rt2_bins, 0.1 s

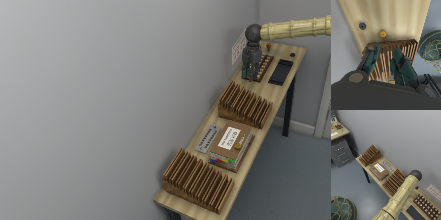R 836 -499 163, 4 18 -98, -92 38 3, 37. Base. Camera 367 791 1317, 46 -55 -70, -85 -49 -17

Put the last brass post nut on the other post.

0 131 126 109 127 127 147 171 128 128 128
